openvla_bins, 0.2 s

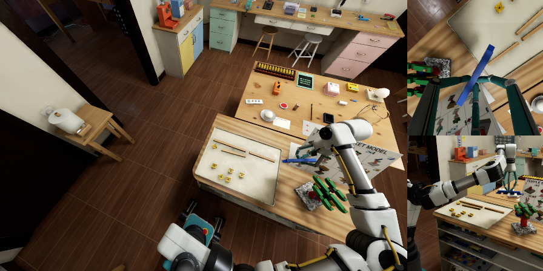R 536 128 743, 0 50 87, 0 -87 50, 13, tips 0 -18 199, 9 6 197, -7 6 198. Base. Camera 932, -1 -48 -88

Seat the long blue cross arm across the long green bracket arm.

150 154 114 127 118 111 0 128 129 127 128 128 128 127 128 128 128 128 128
